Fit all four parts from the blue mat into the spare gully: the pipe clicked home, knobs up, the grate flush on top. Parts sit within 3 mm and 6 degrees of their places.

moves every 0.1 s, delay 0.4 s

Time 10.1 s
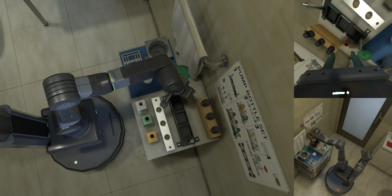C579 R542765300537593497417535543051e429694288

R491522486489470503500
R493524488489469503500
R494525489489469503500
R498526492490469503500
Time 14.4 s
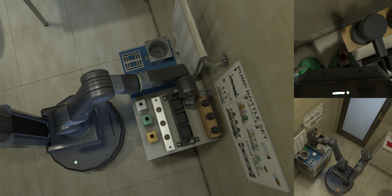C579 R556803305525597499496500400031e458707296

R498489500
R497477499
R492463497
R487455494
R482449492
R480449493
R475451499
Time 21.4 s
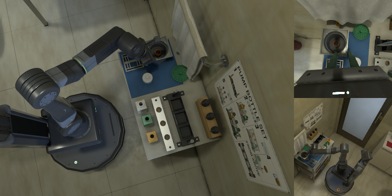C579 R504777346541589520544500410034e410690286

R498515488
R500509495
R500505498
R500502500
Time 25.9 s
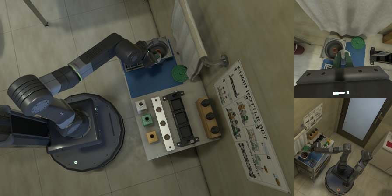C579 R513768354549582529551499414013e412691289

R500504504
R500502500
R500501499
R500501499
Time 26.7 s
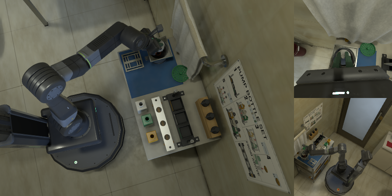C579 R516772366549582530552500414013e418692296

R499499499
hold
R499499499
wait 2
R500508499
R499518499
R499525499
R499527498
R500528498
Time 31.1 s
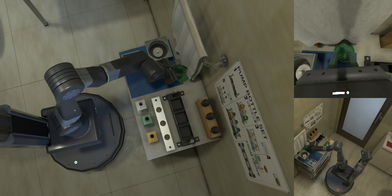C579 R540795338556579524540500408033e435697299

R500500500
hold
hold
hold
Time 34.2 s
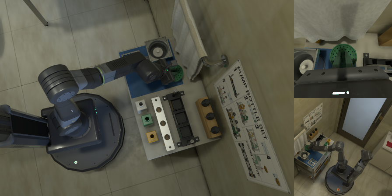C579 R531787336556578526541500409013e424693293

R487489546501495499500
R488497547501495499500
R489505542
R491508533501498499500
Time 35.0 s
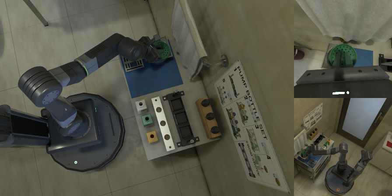C579 R516776362556576533551499414013e416692294

hold
R499501499
hold
hold
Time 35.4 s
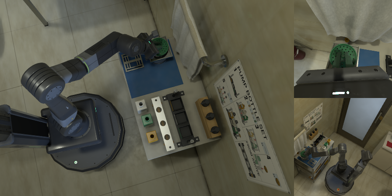C579 R516778365556576534552500415013e418692296

hold
R500509499
R499518499
R499521499
R499517499
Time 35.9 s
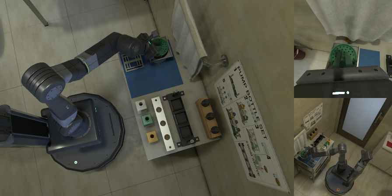C579 R515779365556576534552500414013e418692296

R500512499
R500508499
hold
hold
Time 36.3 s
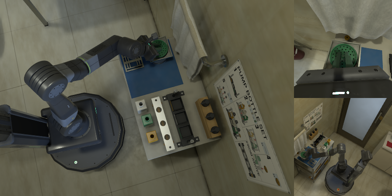C579 R515785365556576534552500414013e420693299

R499501499499500500513
hold
hold
hold
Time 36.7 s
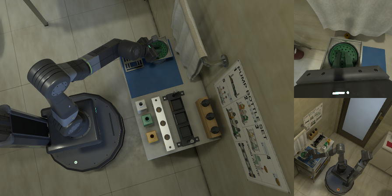C579 R515788365556576534552500415013e421694300

hold
hold
R499497499
R497490498
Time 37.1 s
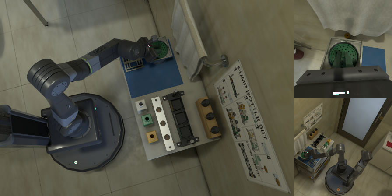C579 R515789365556576533552499414025e421694300

R494481496
R487471493500501501500
R479468491499503502500
R467479490499506504500
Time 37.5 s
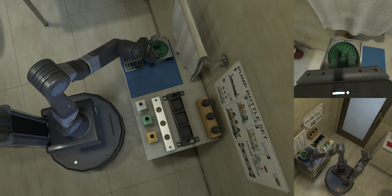C579 R515787365556576533552499414026e420693299

R457495489498509506500
R454511488498511505500
R457522489498511504500
R461531491499511503500
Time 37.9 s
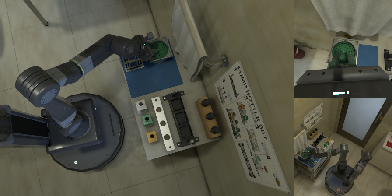C579 R506776361555578530548500412026e411691290

R466534493499509501500
R474533495499506500500
R482529497
R490521498
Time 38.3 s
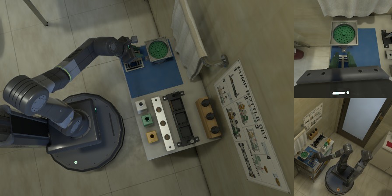C579 R488784357554582519533500406026e406690285

R496513499501500501500
R500507500
hold
R501501499
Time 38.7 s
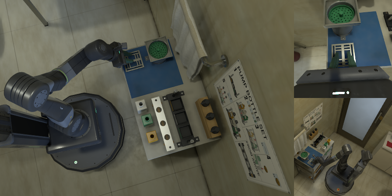C579 R479796356555582515528499404026e407690289

R500501499
hold
R500500500
hold
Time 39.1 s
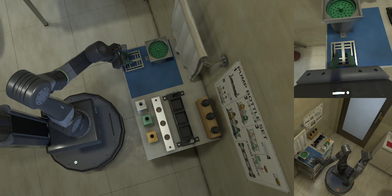C579 R480798356555582516528500404026e408690290

hold
R503506501
R507512502
R508514502
R506512501
R504509501
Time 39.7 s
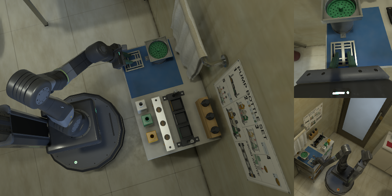C579 R480799356555582516528500404026e408691291

R502506501
R501503500
hold
hold
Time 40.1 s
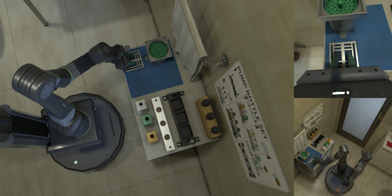C579 R483804357555582516528500404026e412692297

R500499499500500500474
hold
hold
hold
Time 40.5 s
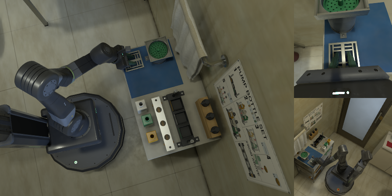C579 R483806357555582516528500404026e413692298

hold
hold
R500490500
R500478500
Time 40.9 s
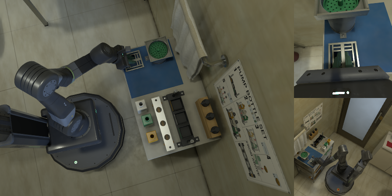C579 R483805357555582516528500404011e412692298

R500465500
R502456499
R507451501
R514452503
R527463507
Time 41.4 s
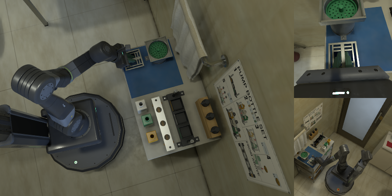C579 R483797357555582516528500404011e409691292

R539475510
R548488511
R549496511
R544502509
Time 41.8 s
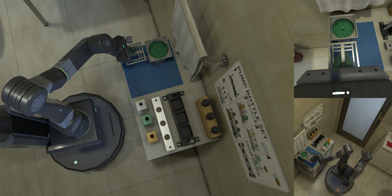C579 R491777359554582516528500404011e406690285

R535505507
R522507504
R511507502
R504504501
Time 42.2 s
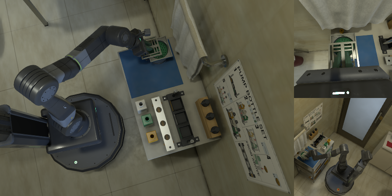C579 R509776363554583516528500404011e415692296

R501501500
R500501499
hold
hold
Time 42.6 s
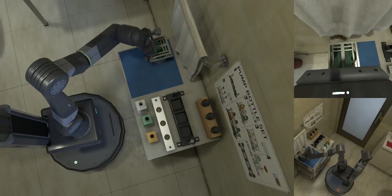C579 R516779365555582516528500404011e420694301

hold
R499507499
R500515499
R500515499
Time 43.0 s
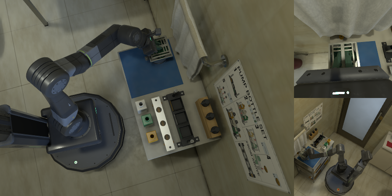C579 R516779365555582516528500404011e420694301

R500509499
R499503499
hold
hold
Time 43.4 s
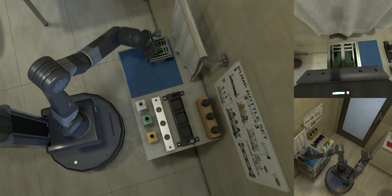C579 R516785365555582516528500404011e422694303

hold
R500499499
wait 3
R499499500500500500512
hold
hold
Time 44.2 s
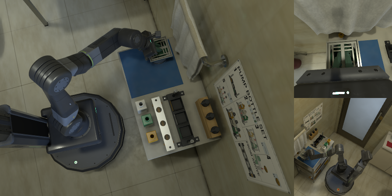C579 R516785365555582516528500404011e422694303

hold
hold
R498494498
R495486497500500500513
R492475497
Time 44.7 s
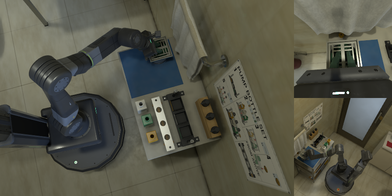C579 R516785365555582516528500404023e422694303

R490467497500500500524
R488462496
R488460496
R490466496
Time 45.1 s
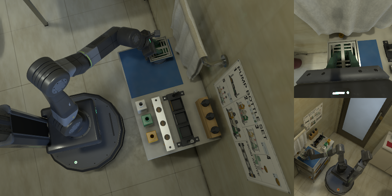C579 R514779364555582516528500404036e419693300

R492475497
R495484498
R497490499
R499495499
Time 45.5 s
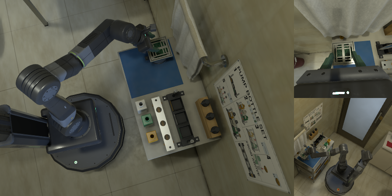C579 R509764363555582516528500404061e413691293

hold
hold
hold
hold
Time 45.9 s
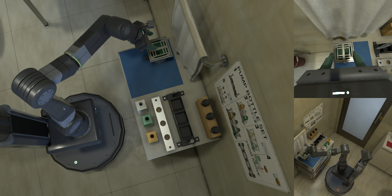C579 R508759362555582516528500404061e411691291

hold
hold
hold
hold
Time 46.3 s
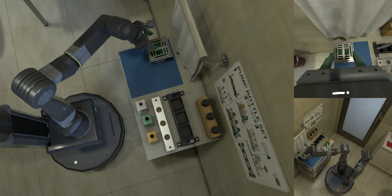C579 R508759362555582516528500404061e411691291

hold
hold
hold
hold
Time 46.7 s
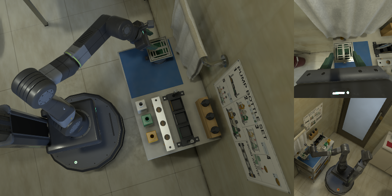C579 R508759362555582516528500404061e411691291

done
